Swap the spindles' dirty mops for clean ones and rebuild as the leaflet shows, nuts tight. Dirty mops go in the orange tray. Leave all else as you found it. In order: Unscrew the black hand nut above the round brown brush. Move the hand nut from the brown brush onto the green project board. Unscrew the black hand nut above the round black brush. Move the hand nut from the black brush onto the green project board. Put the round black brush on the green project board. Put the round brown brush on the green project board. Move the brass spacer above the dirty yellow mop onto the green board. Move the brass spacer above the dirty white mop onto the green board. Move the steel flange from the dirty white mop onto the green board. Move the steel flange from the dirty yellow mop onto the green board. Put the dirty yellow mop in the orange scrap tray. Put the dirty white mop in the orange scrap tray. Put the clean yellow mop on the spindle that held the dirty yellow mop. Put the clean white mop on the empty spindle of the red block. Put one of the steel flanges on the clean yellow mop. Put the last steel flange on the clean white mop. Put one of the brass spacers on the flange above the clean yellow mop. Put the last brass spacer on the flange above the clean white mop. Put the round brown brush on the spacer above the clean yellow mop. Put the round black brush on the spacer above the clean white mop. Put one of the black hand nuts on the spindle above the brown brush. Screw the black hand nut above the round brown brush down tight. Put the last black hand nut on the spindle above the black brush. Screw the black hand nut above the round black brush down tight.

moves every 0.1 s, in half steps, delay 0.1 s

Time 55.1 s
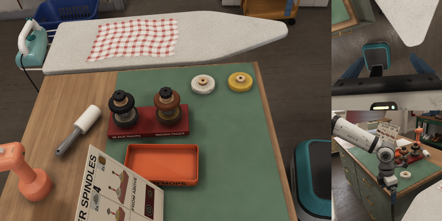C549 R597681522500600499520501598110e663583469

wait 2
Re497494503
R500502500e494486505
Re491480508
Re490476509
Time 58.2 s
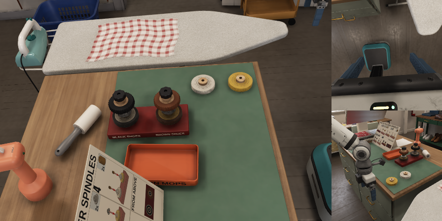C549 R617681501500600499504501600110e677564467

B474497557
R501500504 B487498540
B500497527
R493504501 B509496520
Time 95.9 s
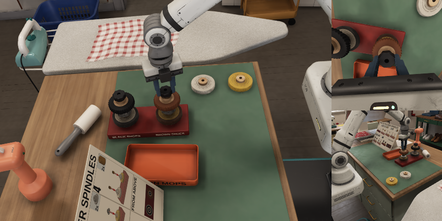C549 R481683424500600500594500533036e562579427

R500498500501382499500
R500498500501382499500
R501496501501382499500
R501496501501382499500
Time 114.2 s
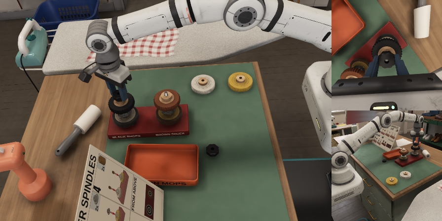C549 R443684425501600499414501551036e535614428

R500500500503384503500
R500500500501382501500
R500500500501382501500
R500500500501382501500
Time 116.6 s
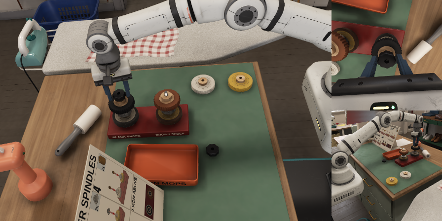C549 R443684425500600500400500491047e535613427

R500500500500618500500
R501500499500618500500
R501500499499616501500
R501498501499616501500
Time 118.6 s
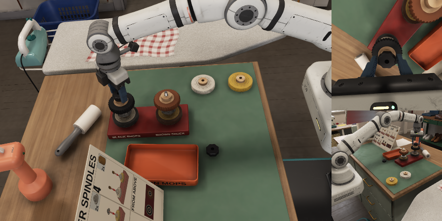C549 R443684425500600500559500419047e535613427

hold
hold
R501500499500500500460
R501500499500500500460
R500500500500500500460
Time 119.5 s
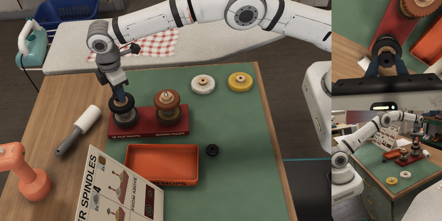C549 R443684425500600500554500416036e535613427

R501500501500452500500
R501500501501410499500
R501500501501388499500
R501500501501382499500
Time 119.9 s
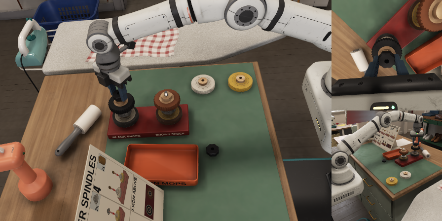C549 R443684425500600500584500446036e535613427

R501500501501382499500
R501500501503382500500
R501500501503384500500
R500500500503384500500
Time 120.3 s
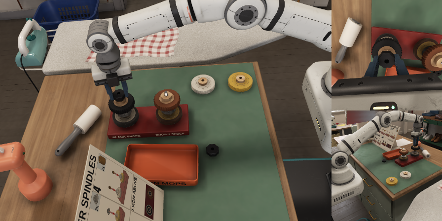C549 R443684425500600499596500528036e535613428

R500500500503382500500
R500500500503382500500
R500500500503382500500
R500500500503382500500
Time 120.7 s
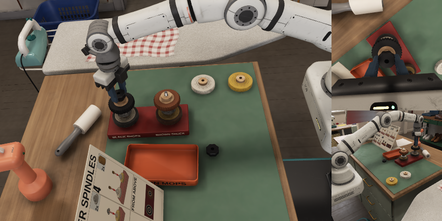C549 R443684425500600499543501590036e535613428

R500500500503384500500
R500500500503384500500
R500500500501382501500
R500500500501382501500
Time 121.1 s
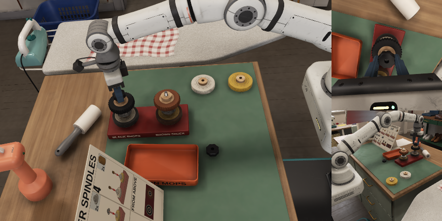C549 R443684425501600499461501592036e535613428

R500500500501384501500
R500500500501384501500
R500500500501382501500
R500500500501382501500
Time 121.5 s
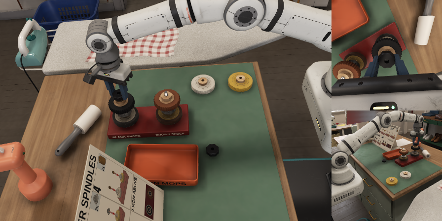C549 R443684425501600499405501532036e535614428

R500500500501382501500
R500500500501382501500
R500500500501384501500
R500500500501384501500
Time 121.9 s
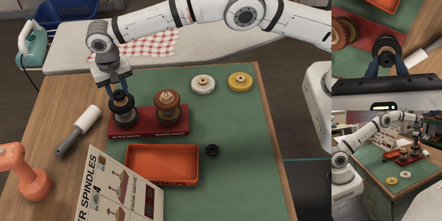C549 R443684425501600500413500450036e535614428

R500500500501382501500
R500500500501390501500
R500500500501430501500
hold
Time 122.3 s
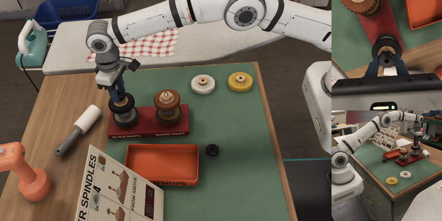C549 R443684425500600500474500403036e535613427

R500500500500496500500
hold
hold
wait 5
R500502500501500501511
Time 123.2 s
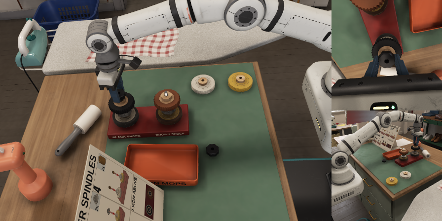C549 R443684425500600500479500402036e535614427

hold
R500502500500500500500
R500498500
R501498501500526500500
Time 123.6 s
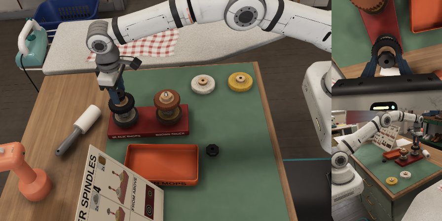C549 R443684425500600500479500402047e535613427

R500498500499570501500
R500500500499604501500
R500500500500618500500
R501500499500620500500
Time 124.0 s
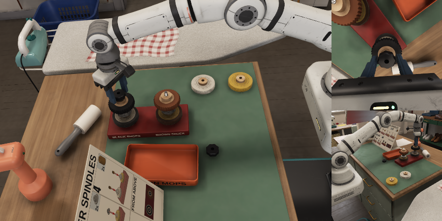C549 R443684425500600500432500427047e535613428

R501498499500618500500
R500498500500618500500
R500500500500618500500
R500500500499618501500
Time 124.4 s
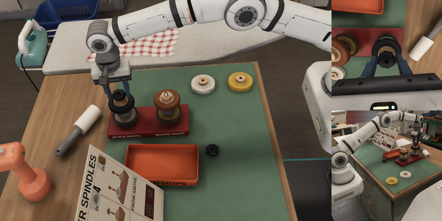C549 R443684425500600500400500503047e535613427

R501498501499618501500
R501498501500620500500
R500500500500620500500
R500502497500618500500
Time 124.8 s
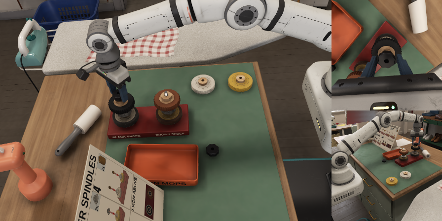C549 R443684425500600500437500578047e535613428

R501498499499618501500
R501498501499618501500
R501498501500618500500
R500502500500618500500
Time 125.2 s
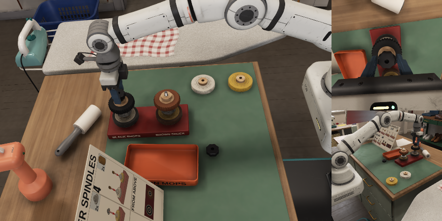C549 R443684425500600500518500598047e535613427

R500500500499618501500
R500500500499618501500
R501498501499620501500
R501500499500620500500
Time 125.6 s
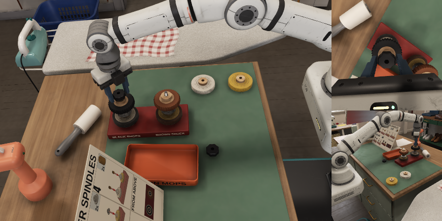C549 R443684425500600500586500551047e535613427

R500498500500618500500
R500500500499592501500
R500500500499548501500
hold
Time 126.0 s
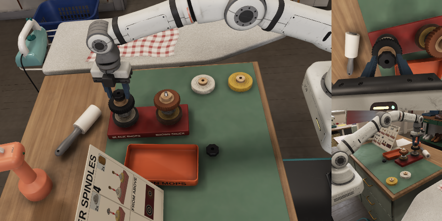C549 R443684425500600500598500481047e535613427

hold
hold
R500500500500500500460
R500498500500500500460
R500498500500500500460
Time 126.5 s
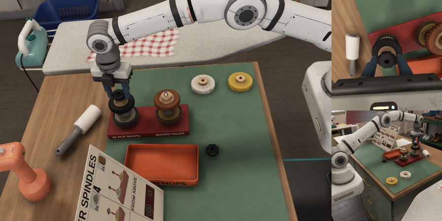C549 R443684425500600500598500479044e535613427

R500498500500500500463
hold
hold
R500498500500474500500
R500498500500428500500
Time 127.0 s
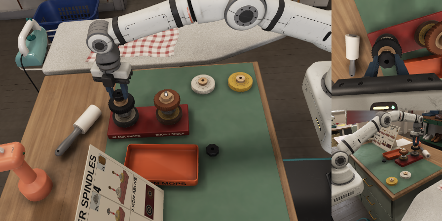C549 R443684425500600500598500479036e535613427

R500498500501394499500
R500498500501384499500
R500498500501382499500
R500498500503380500500
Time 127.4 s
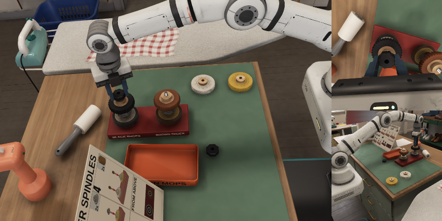C549 R443684425500600499591500542036e535613428

R500498500503380500500
R500498500503382500500
R500498500503382500500
R500498500503382500500
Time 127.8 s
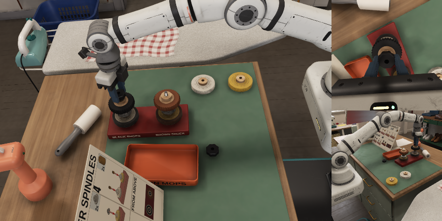C549 R443684425500600499527501596036e535613428

R500498500503380500500
R500498500503380500500
R500498500503382500500
R500498500503382500500
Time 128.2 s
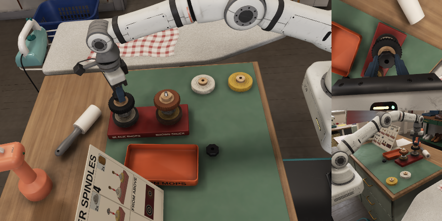C549 R443684425500600499445501583036e535613428

R500498500501382501500
R500498500501382501500
R500498500501380501500
R500498500501380501500
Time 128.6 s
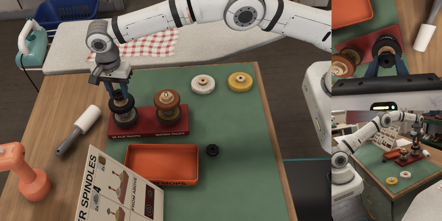C549 R443684425501600499401501514036e535614428

R500498500501382501500
R500498500501382501500
R500498500501382501500
R500498500501382501500
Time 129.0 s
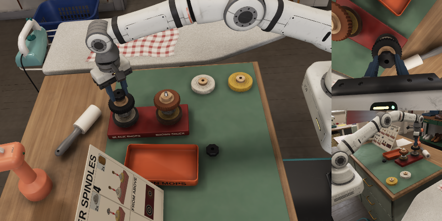C549 R443684425501600500425500434036e535614428

R500498500501406501500
R500498500501452501500
hold
hold
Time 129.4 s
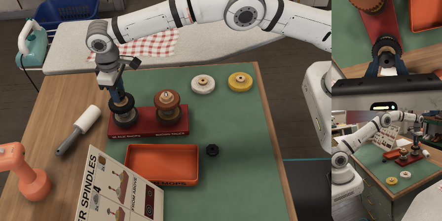C549 R443684425500600500479500402036e535613427

R500498500501500501511
hold
hold
hold
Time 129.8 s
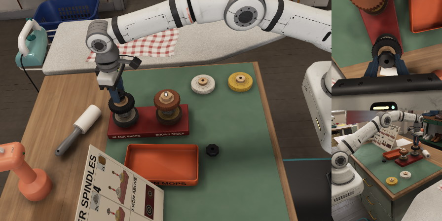C549 R443684425500600500479500402042e535613427

R500500500500508500500
R500500500499548501500
R501500501499590501500
R503498500500614500500
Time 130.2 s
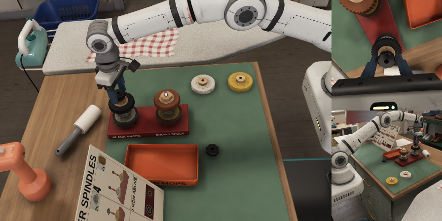C549 R443684425500600500458500409047e535613427

R500500500500618500500
R499502499500618500500
R500500500499618501500
R503498500499618501500
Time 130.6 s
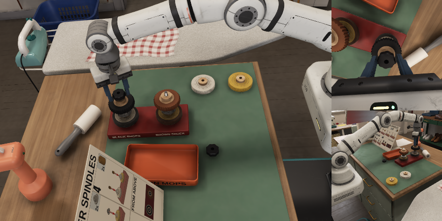C549 R443684425500600500404500472047e535613427

R501498501500620500500
R500500500500620500500
R500502500500618500500
R501498499499618501500
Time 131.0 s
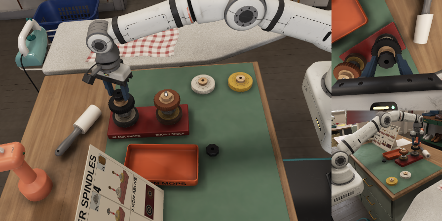C549 R443684425500600500416500554047e535613427

R500498500499618501500
R500498500499618501500
R500502500500618500500
R500500500500618500500
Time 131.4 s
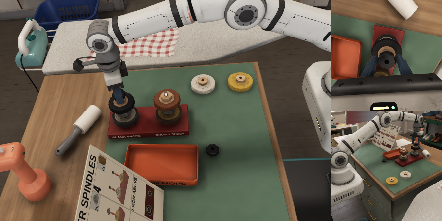C549 R443684425500600500486500599047e535613427

R500500500499618501500
R501498501499620501500
R501498501499620501500
R501500499500618500500
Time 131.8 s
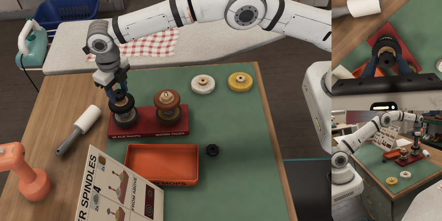C549 R443684425500600500566500575047e535613427

R501500499500618500500
R500500500499618501500
R500498500499610501500
R500498500499572501500
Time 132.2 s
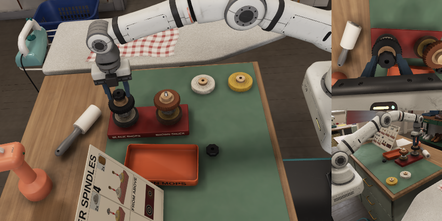C549 R443684425500600500600500501047e535613427

R500500500500528500500
hold
hold
R500498500500500500460
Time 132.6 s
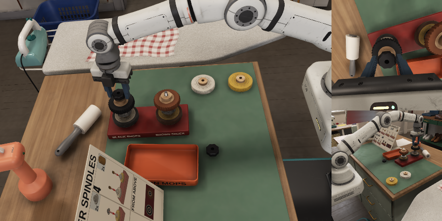C549 R443684425500600500598500479047e535613427

R501498499500500500460
R501500499500500500460
R500500500500500500462
hold
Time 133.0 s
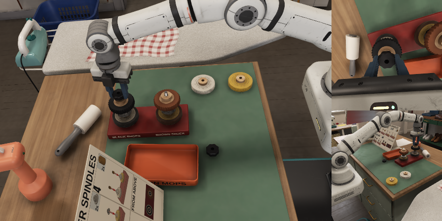C549 R443684425500600500598500479036e535613427

hold
R500500500500492500500
R500500500500452500500
R500498500500408500500
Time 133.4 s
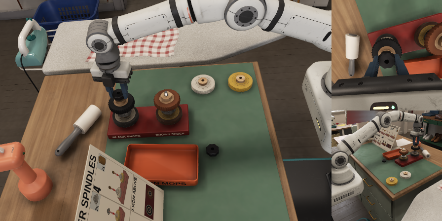C549 R443684425500600500599500484036e535613427

R500498500500386500500
R500498500500382500500
R500498500501382499500
R500496500501382499500
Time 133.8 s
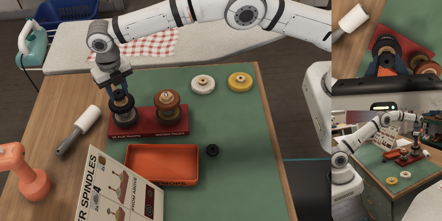C549 R443684425500600500580500561036e535613427

R500496500501382499500
R500496500503382500500
R500496500503382500500
R500496500503382500500
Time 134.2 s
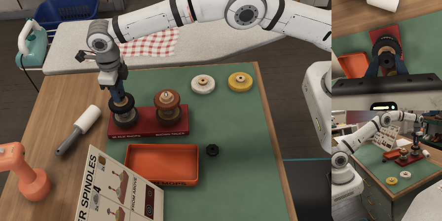C549 R443684425500600499507501600036e535613428

R500494500503382500500
R500494500503382500500
R500494500503380500500
R500494500503380500500
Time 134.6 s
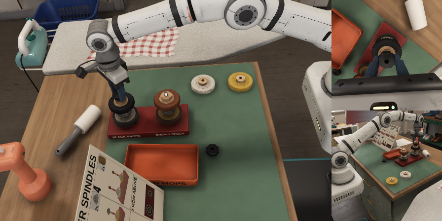C549 R443684425500600499429501571036e535613428

R500494500503382500500
R500494500501382501500
R500492500501382501500
R500492500501382501500
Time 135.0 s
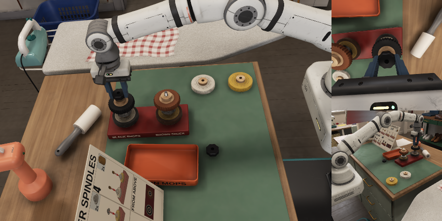C549 R443684425501600499400501493036e535613428

R500492500501382501500
R500492500501382501500
R500496500501382501500
R500502500500390500500
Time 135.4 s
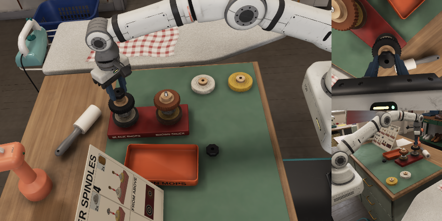C549 R443682425500600500440500420036e535613427

R503500500500428500500
R501500501500472500500
hold
R500500500
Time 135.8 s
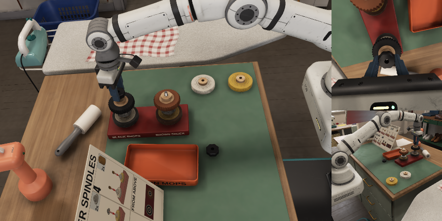C549 R443683425500600500478500402036e535612427

R500494500
R503476503
R508458509500506500500
R520462531500540500500
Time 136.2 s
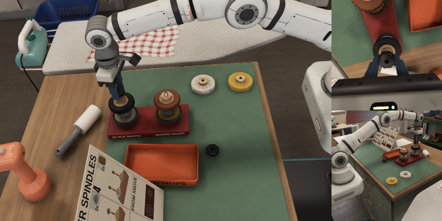C549 R443680426500600500478500403036e536612428

R533478551500576500500
R540498566500598500500
R543512569500606500500
R544526570500608500500
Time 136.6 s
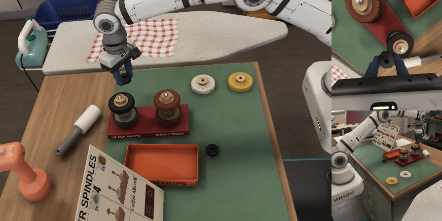C549 R450677436500600500430500429036e541603432

R546536572500608500500
R544542570500608500500
R542546567500608500500
R540548566500608500500
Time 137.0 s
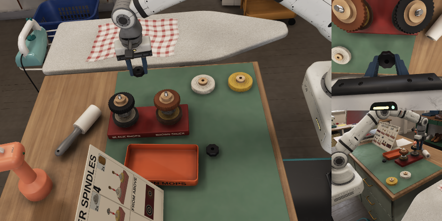C549 R459684451500600500400500500036e546596439

R540548566500608500500
R540546566500608500500
R542546565500608500500
R542548565500608500500
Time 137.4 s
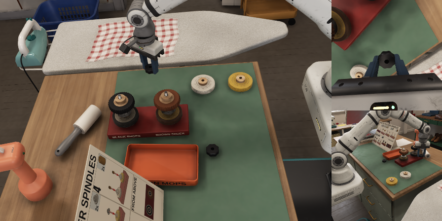C549 R468695465500600500429500570036e548595446

R541550563500606500500
R535558557500592500500
R529566544500574500500
R516574524500542500500
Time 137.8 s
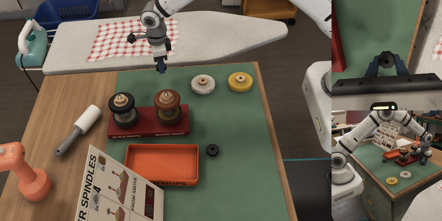C549 R475706477500600500492500600036e549596453

R505576509500516500500
R500560500
R500538500
R500516500
